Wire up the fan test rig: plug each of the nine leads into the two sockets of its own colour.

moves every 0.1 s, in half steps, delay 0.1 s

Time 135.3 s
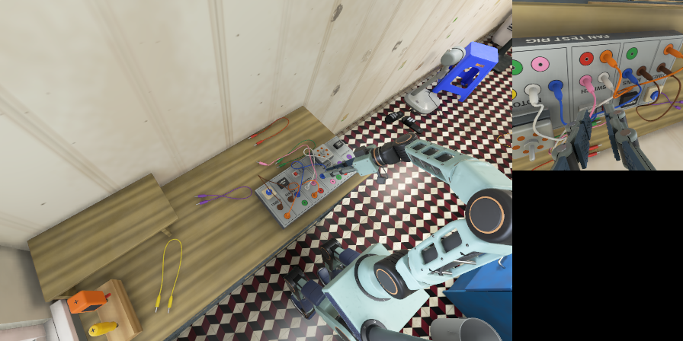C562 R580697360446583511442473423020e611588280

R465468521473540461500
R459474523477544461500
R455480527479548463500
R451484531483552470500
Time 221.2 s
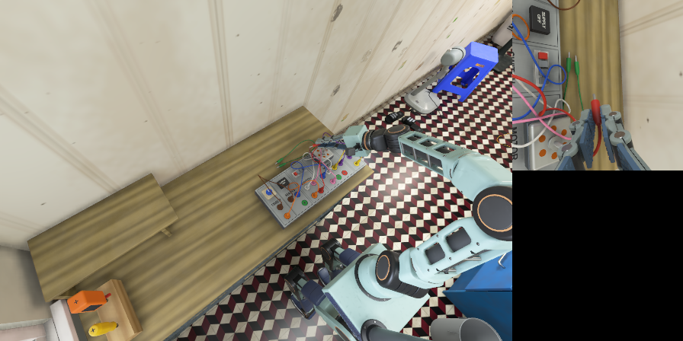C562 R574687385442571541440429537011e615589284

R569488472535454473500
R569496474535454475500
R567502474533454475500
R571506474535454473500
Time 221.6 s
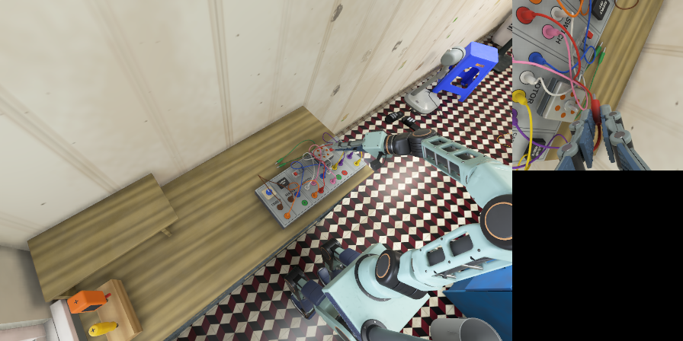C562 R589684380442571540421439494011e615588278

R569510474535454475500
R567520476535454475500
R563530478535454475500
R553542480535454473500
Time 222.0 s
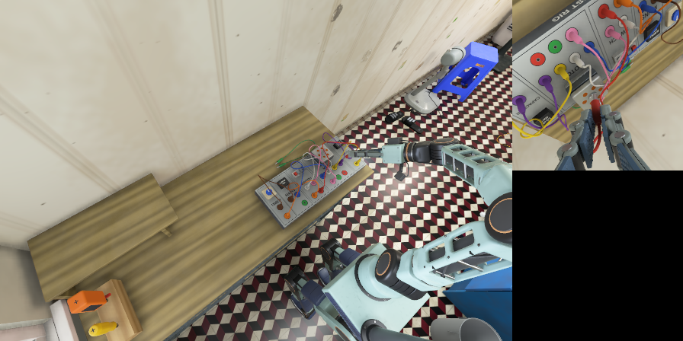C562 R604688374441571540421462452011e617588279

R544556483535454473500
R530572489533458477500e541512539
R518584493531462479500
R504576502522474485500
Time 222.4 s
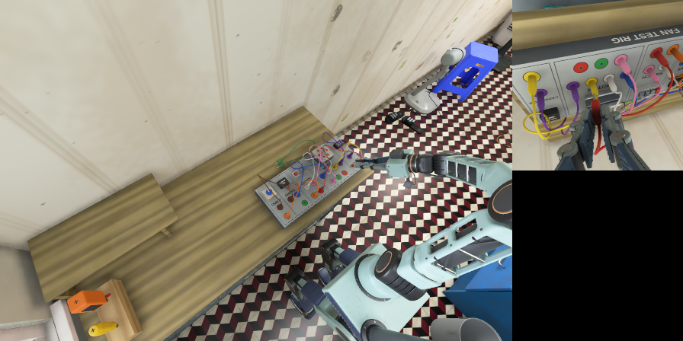C562 R613701371441570539438491422011e624590286

R488560506510488492500
R488536506
R494514502
hold
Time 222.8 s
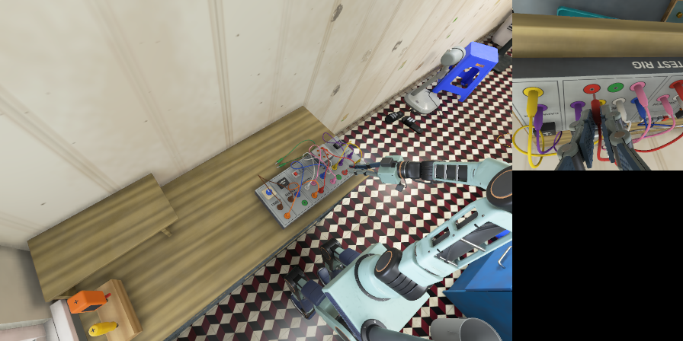C562 R612713372441571539445500416011e631593294

hold
hold
R500500502
R500502506
R500504506
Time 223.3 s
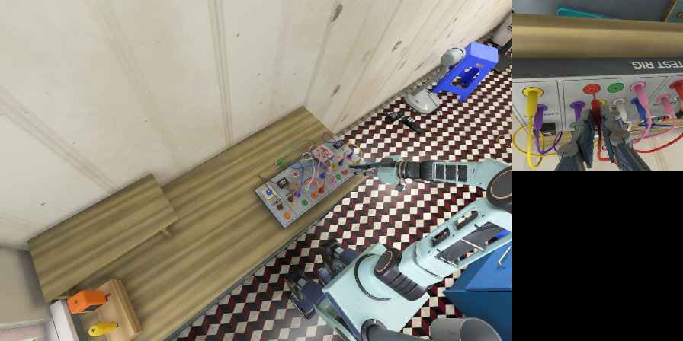C562 R611712372441571539445500416011e631593295

R500504502
R500506500
R500508500
R500510500
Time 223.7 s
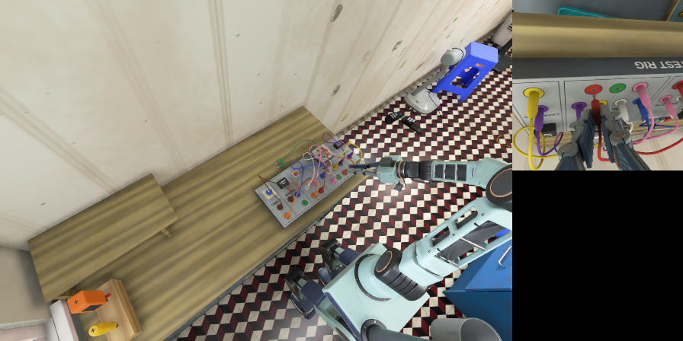C562 R611713373441571539445500416011e632594296

R500512500
R500514500
R500518500
R500522500
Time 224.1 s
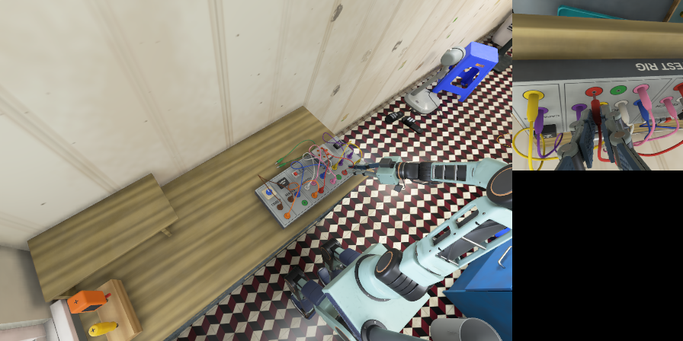C562 R611714373440570540445501416011e633595297

R498526500
R498502504500500500500
R492498504498500498500
hold
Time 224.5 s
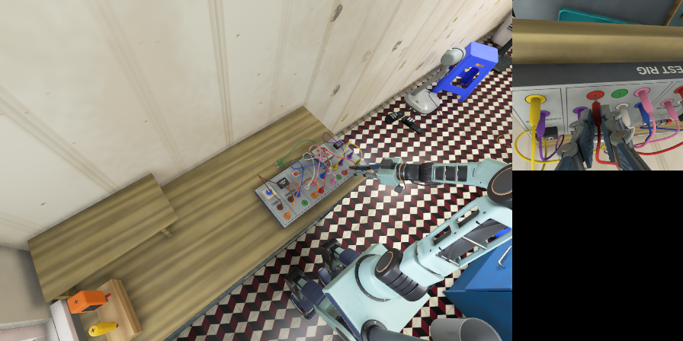C562 R612715372440569540445501417011e633595297

R500498500
hold
hold
R498494500
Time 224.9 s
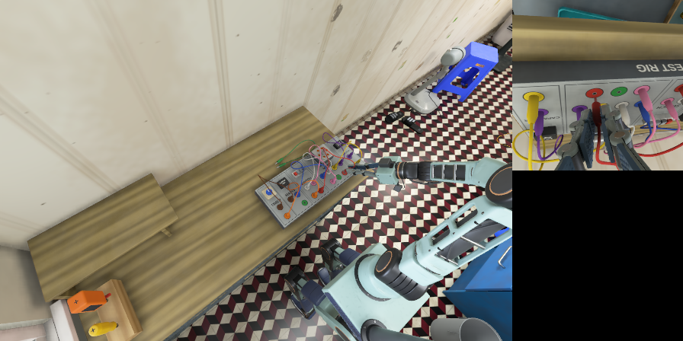C562 R611715373441570539445500416011e632595297

R498490500
R498488500
R500488500
R500492500498500500500
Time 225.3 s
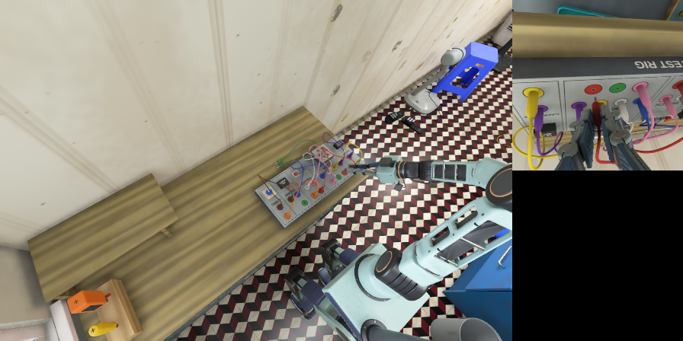C562 R611713373441571539445501417011e631594295

hold
R500500500
hold
hold
hold
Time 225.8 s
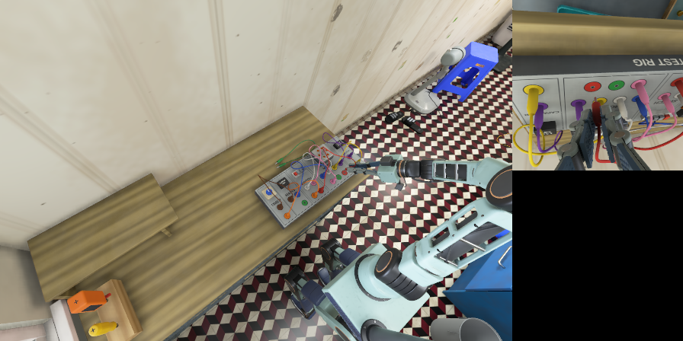C562 R611712373441571539445500417011e631593295

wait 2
R500502498
hold
R500500500
hold
R498498500498500494500
R498494500492500486500
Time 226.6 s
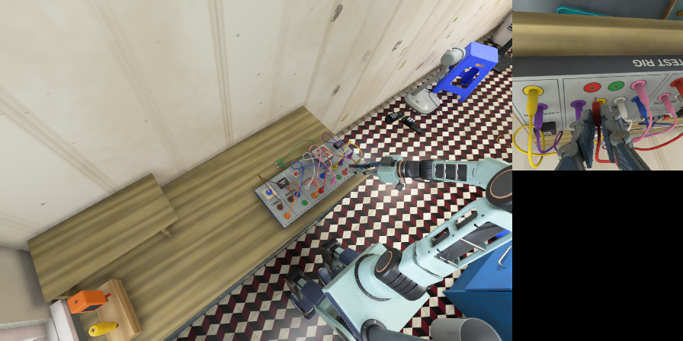C562 R611712373441571539445500417011e631593295

R498492500489500480500
R498494500487500478500
R496496498487500478500
R496496500487500478500
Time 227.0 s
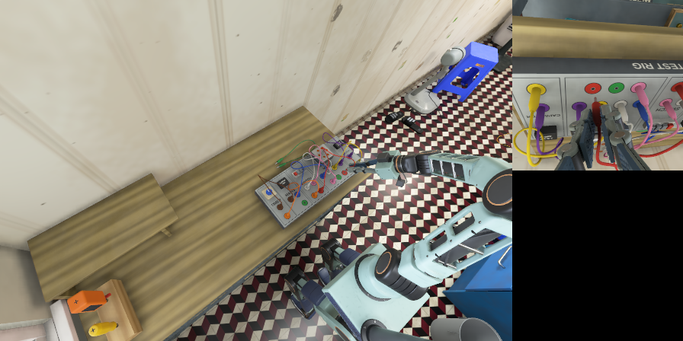C562 R611711372451581533445501416011e625591291

R496498500487500478500
R496498500487502478500
R498498502491502482500
R500498502496500492500
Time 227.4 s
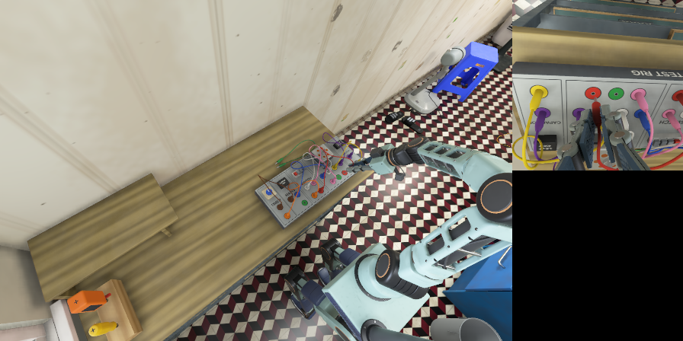C562 R610710372465590525445502416011e620590289

hold
hold
hold
R498504500
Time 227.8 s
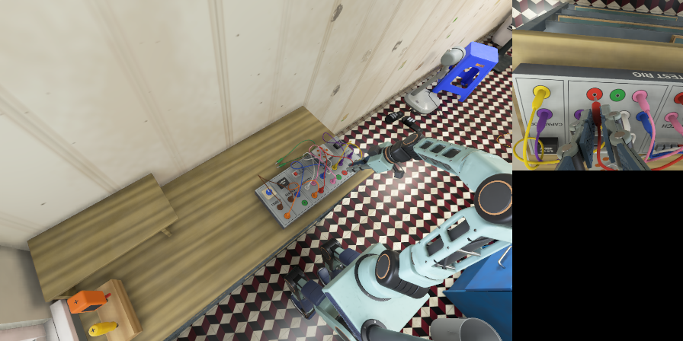C562 R610710373469592523445502416011e619590289

R498508502
R498510504
R498510502
R498510500
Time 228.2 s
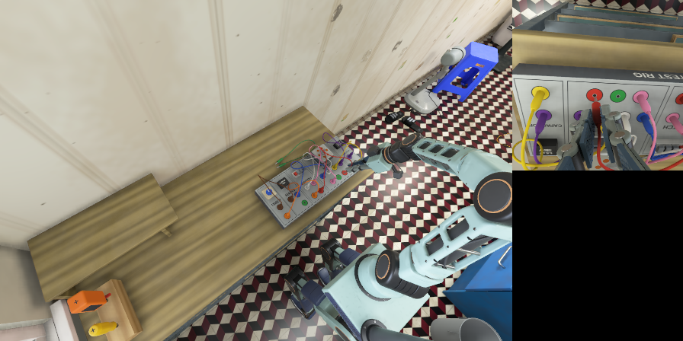C562 R609711373468592523445502416011e619590290

R500508500
R500508500
R500508500
R500506500
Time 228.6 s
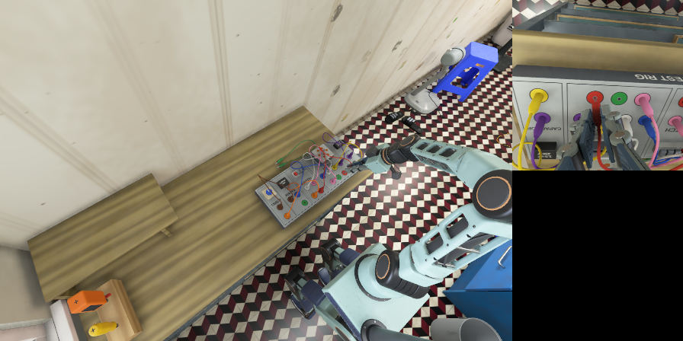C562 R609713373468592523445502416011e620591291

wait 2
R500506500
R500508500
R500512500
R500514500
R500516500
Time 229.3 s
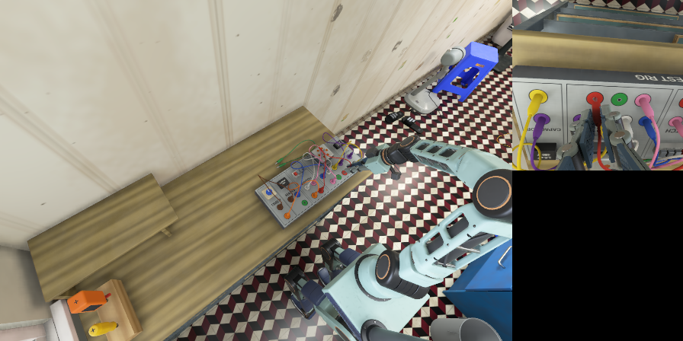C562 R609714373468592524445503416011e620591292

hold
R500502502
hold
hold
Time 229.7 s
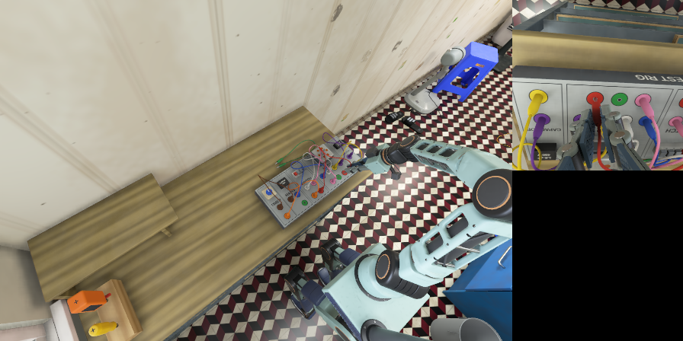C562 R609714373468592523445502416011e620591292

hold
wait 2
R500500498500500500510
R500500498500500500506
hold
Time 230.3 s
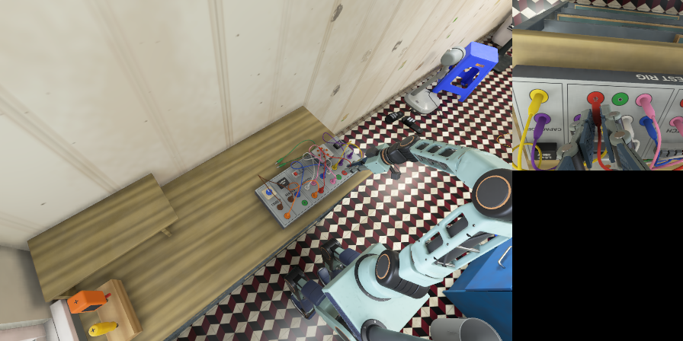C562 R609714373468592524445503416012e620591292

hold
R500502500
R500506500
R500508500
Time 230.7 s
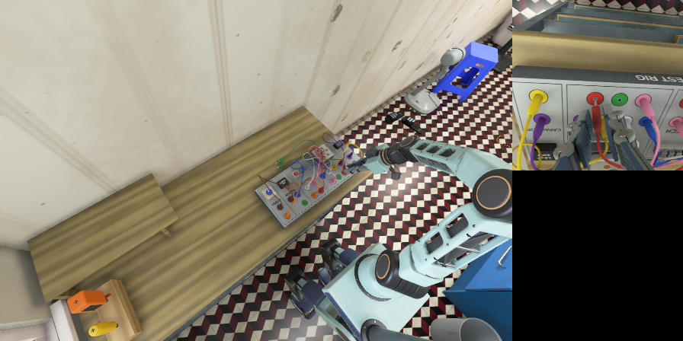C562 R609714373468592524445503416017e620591292

R500510500
R500510500
hold
hold
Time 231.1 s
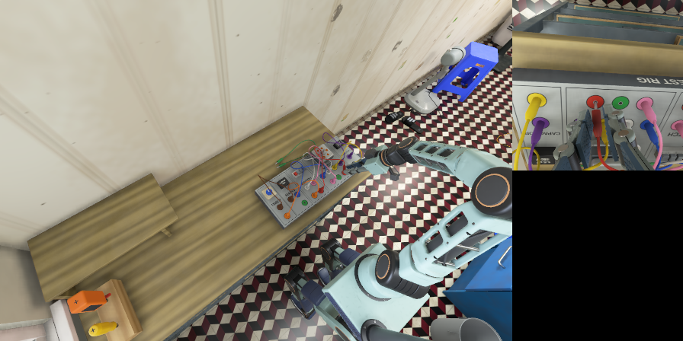C562 R609716373468592524445503416017e620591293

hold
hold
R500500500500500500483
hold
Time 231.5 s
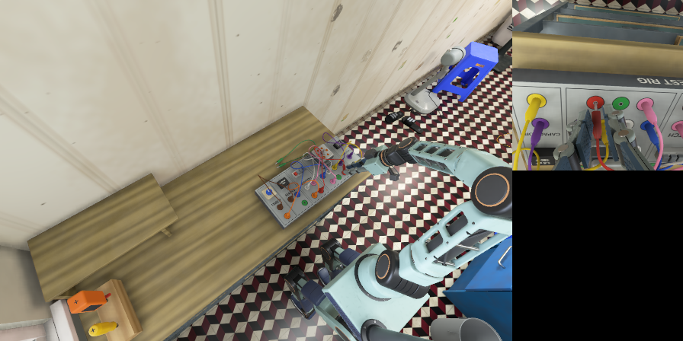C562 R609716373468592524445503416017e620591293

hold
hold
hold
hold
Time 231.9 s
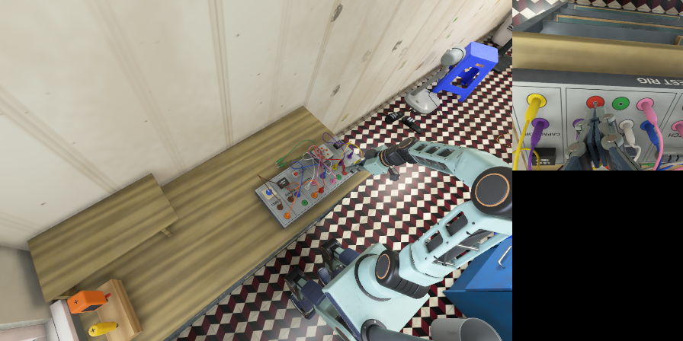C562 R609716373468592524445503416000e620591293

hold
R502504500
R502508500
R502510500
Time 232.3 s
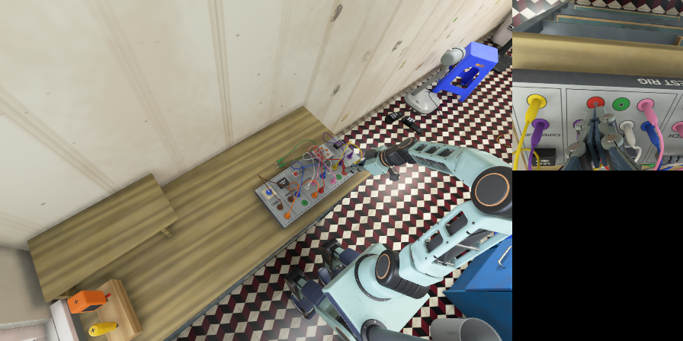C562 R609717373468592524445503416000e621591293

R500510500
R500512500
R502512500
R502510500
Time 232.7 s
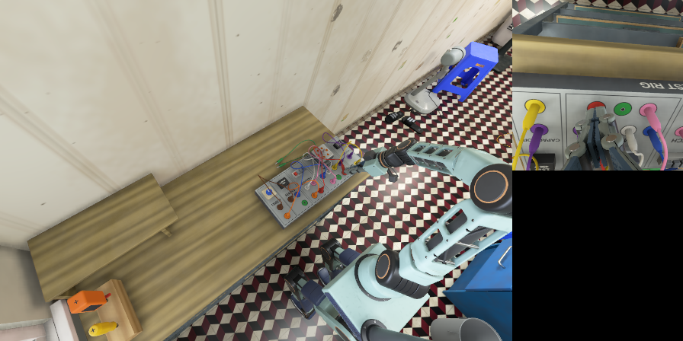C562 R609719373468592524445503416000e621592295

R500510500
R500510500
R500512500
R500514500
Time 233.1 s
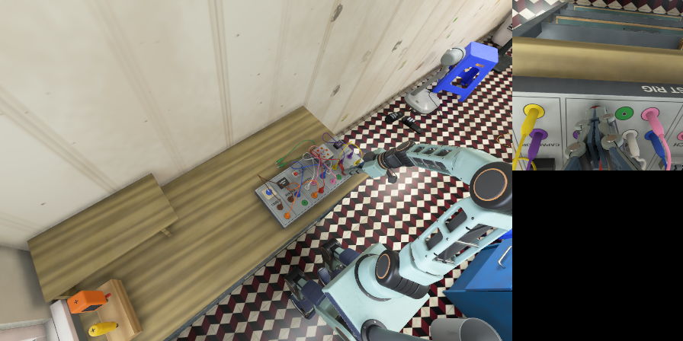C562 R610721373468592524445503416000e622593296

R500512500
R500514500
R500520500
R500524500498500498500
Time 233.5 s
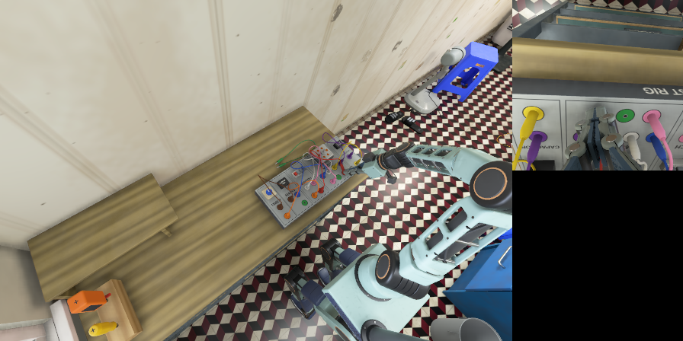C562 R610722373468592524445503416000e623593297

R500502502500500500500
R500502500500500500500
hold
hold
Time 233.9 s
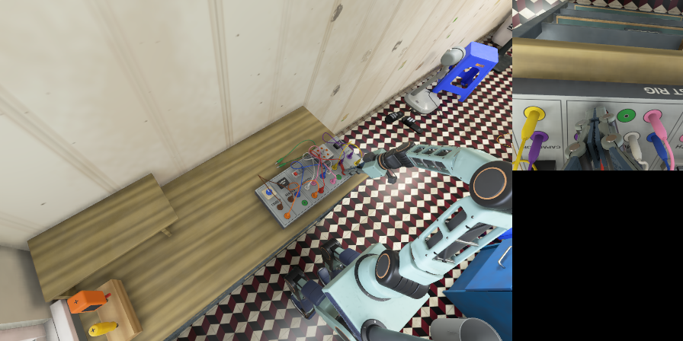C562 R610722373468592524445503417000e623593297

R498502500
hold
R498500498498500500522
R504486494
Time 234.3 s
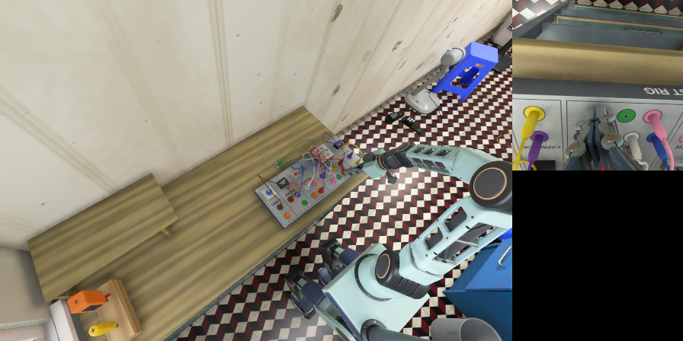C562 R610722373468592524445503417000e623593297

R510466490
R516456488500500498500
R516456490
R514458490
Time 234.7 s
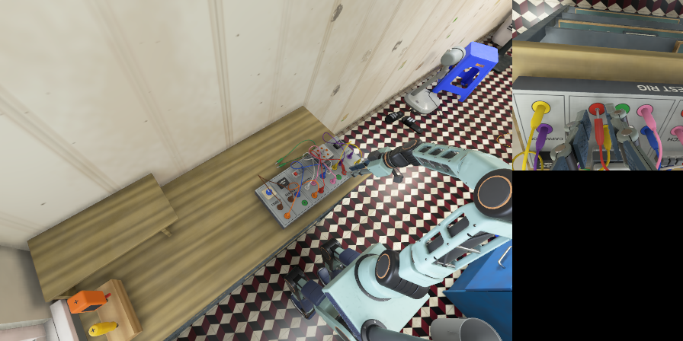C562 R612715371469592524445503417022e621591292

R514460490
R510474492
R504492498
hold
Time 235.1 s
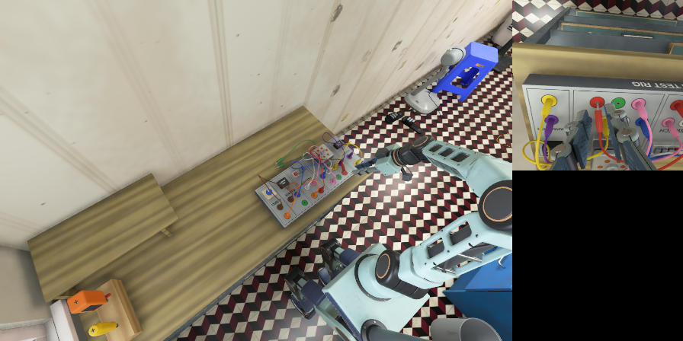C562 R615708369469592524445503416022e619589285

hold
hold
R482508515488506494500
R467518531476512487500
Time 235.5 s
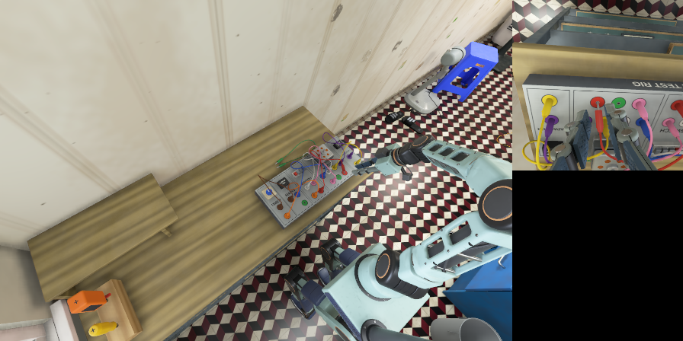C562 R615708369469592523445503416022e619589285

R461524537474514485500
R467526529478512487500
R475526519488508492500
R484522512
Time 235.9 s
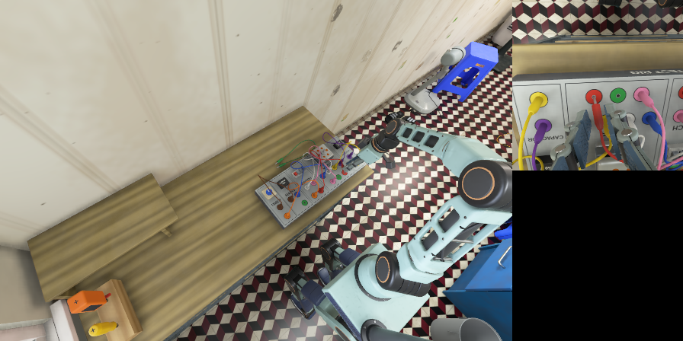C562 R606713376481598507437493422022e617593298

R494512504
hold
R500500500500500500500
hold
R500500500500500500478
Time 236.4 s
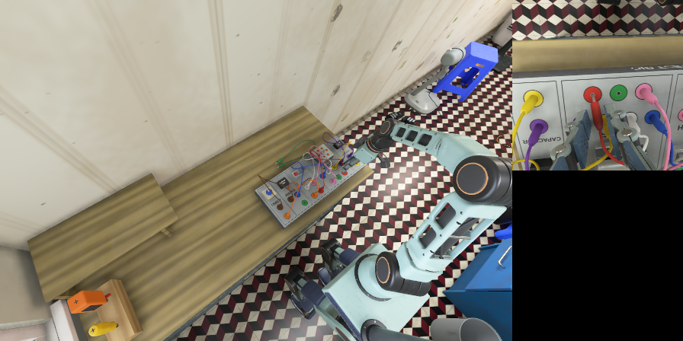C562 R605716377481598507436493423022e617594302

hold
hold
hold
hold
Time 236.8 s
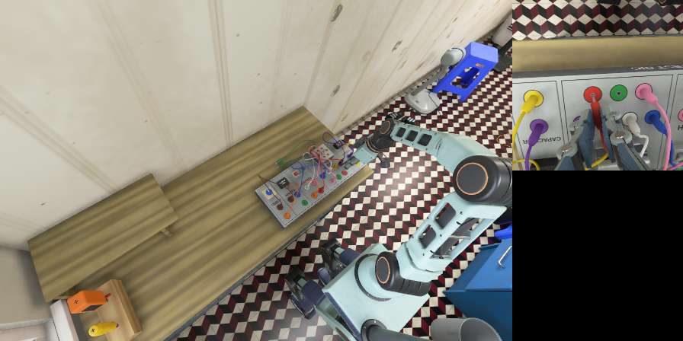C562 R605716377481598507436493423011e617594302

hold
hold
hold
R500500498502500502500
R502500496508498510500
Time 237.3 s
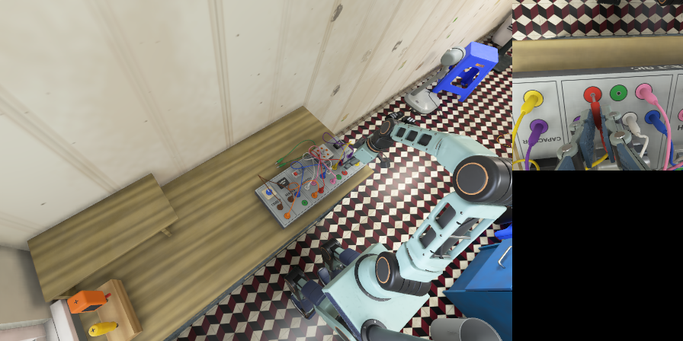C562 R605716377481598507437493423011e617594302

R506498492517498518500
R508498490521500521500
R510498490521500521500
R510500490521500521500
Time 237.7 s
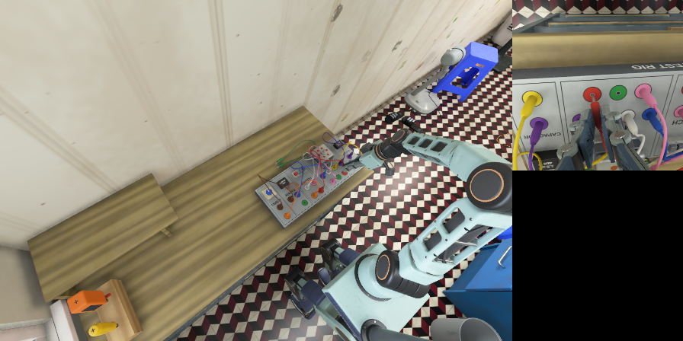C562 R606715376471594518437495422011e620592296

R510502490521500523500
R508502490521498523500
R508504490521498521500
R508504490521500521500
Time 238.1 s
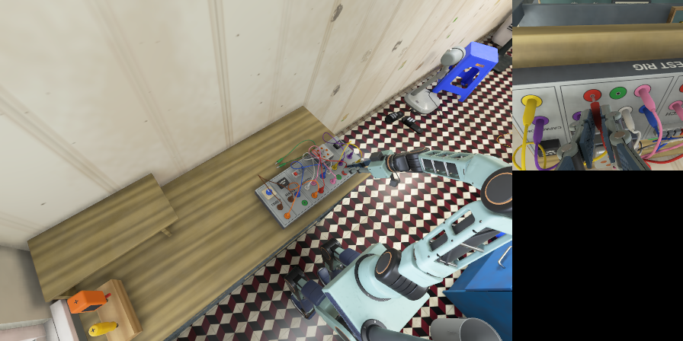C562 R609715374454582534438498421011e626592293

R506504490519500521500
R504502494510498512500
hold
R498500500
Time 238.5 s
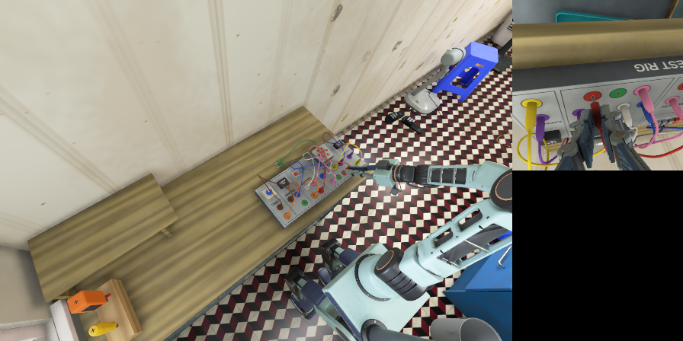C562 R610716372445571543438499422011e633594294

R498500500500500500500
hold
hold
hold
R498504500
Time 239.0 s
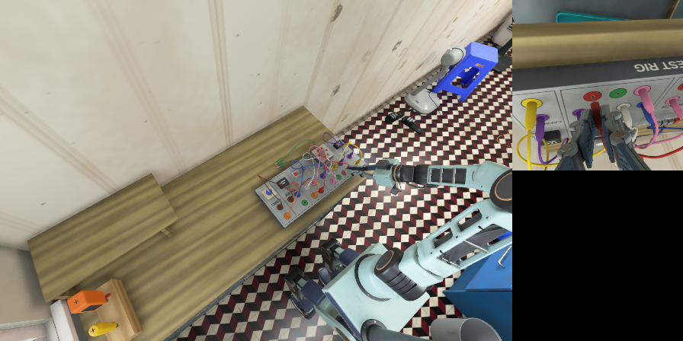C562 R610716372445572543438500422011e633594294

R498508500
R500512500
R500514500
R500514500
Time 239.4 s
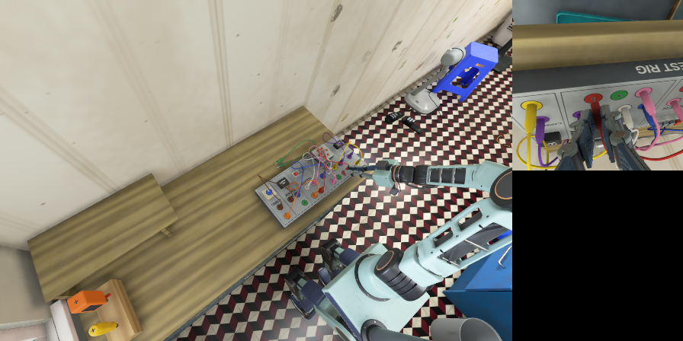C562 R610717372445571543438500421011e634594295

R500514498
R500518498
R500520498
R498520498
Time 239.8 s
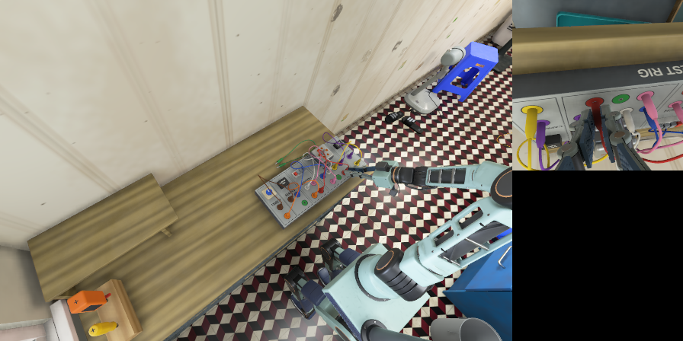C562 R611718372444570544438500422011e635595296

R498520498
R498524498
R500502502500500500500
R498500500496500498500
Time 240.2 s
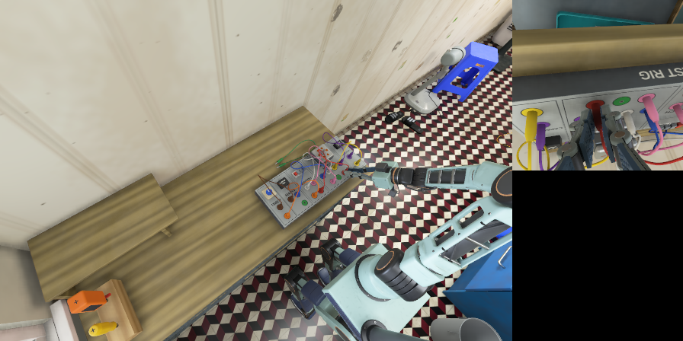C562 R611719372444569545438500421011e637596297

hold
hold
hold
hold
R498500498500500500510
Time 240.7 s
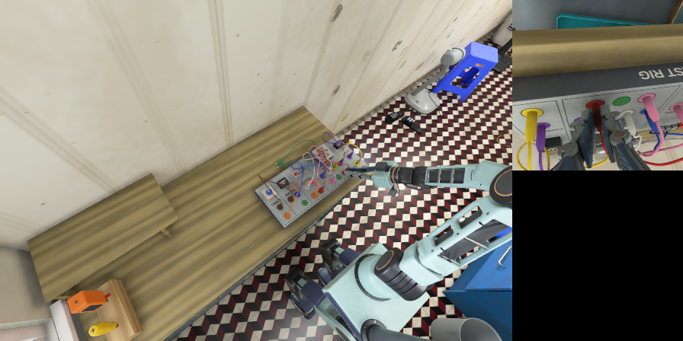C562 R611719372445571544438500422011e635595297

R498500498500500500509
R500500498
hold
R502498500
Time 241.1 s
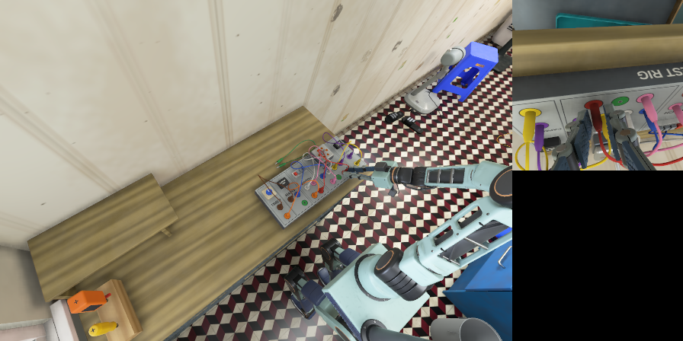C562 R610719372445571544438500422020e635595296

R510476492498500500500
R519448481496502498500
R511426482484512496500
R494416490470522493500
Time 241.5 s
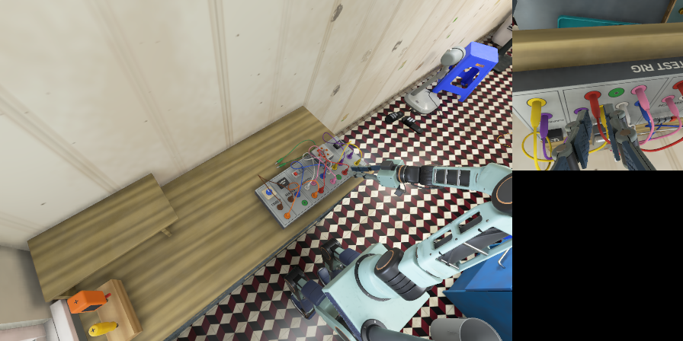C562 R613712369446573542436498423020e631592291

R476422501464526487500
R466436507462528483500
R460448513461530481500
R454460515465530479500
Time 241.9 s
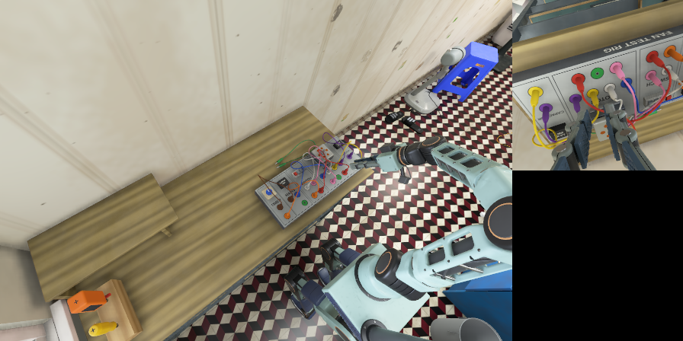C562 R607696370462588529422487439020e616588277

R448468517467530475500
R439474520467534473500
R433478520469538473500
R421484522477546479500
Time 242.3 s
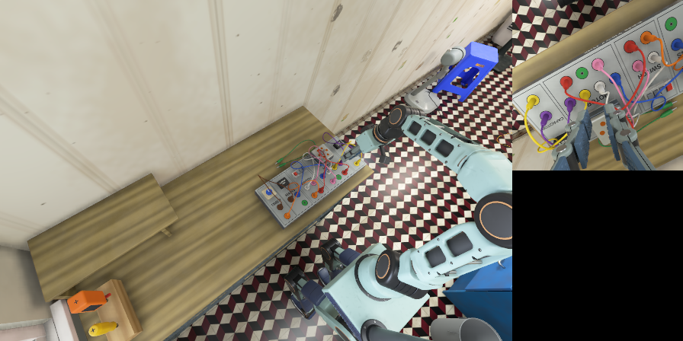C562 R595689373486598512408491463020e614588281

R409490525486552484500
R399496525492558490500
R391502527498562494500
R395512523508558492500
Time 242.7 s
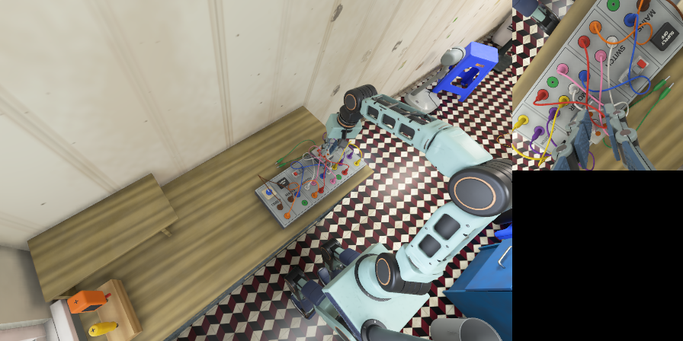C562 R574687378500600503400500503020e611592297

R400522519516556486500
R406534517521554481500
R412546516525552477500
R422560514527552477500
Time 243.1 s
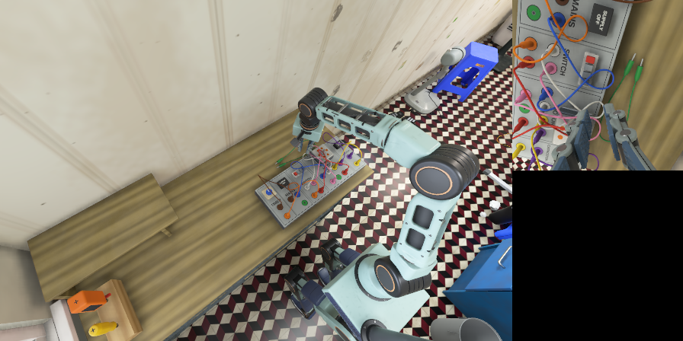C562 R552693382516598512411510544020e598598308

R434572512531550481500
R444582510534548485500
R450584509534546489500
R468578509526538495500e436552518
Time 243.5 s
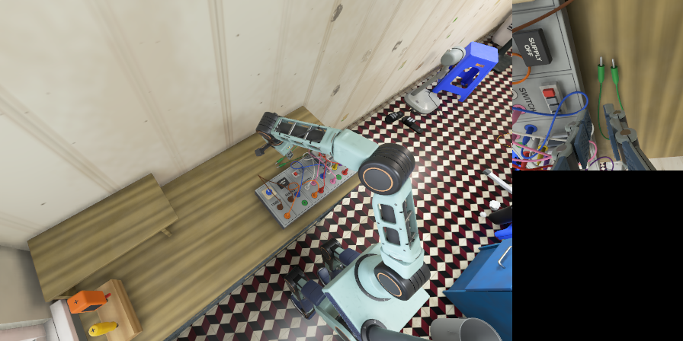C562 R538709384537590523435508575020e577610315

R486562506518524499500e464536515
R500536504510512502500
R500514500
hold
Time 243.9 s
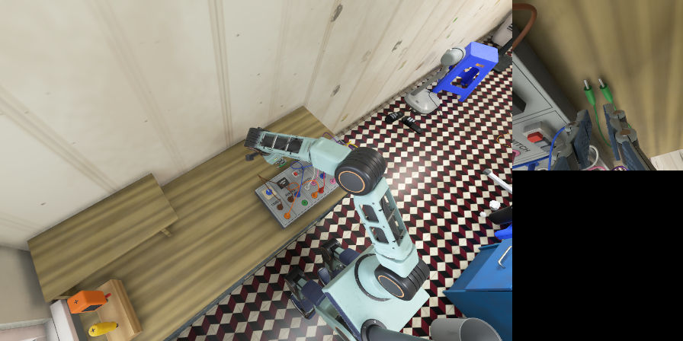C562 R535720386542587526448500585020e567619318

R500500500500500500500
R500500500
hold
R486510490
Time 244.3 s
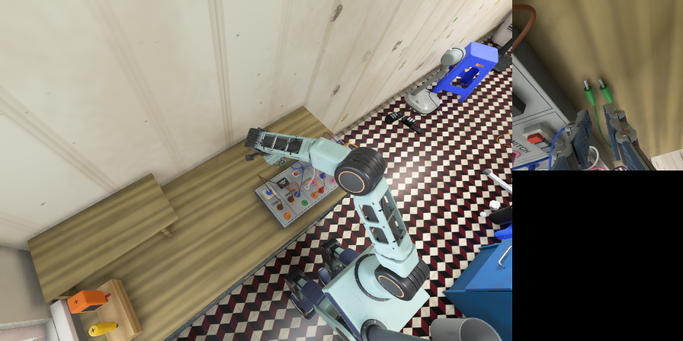C562 R535720386542587526448499585020e566619318

R465524479
R459532475
R465530479500502500500
R482528487
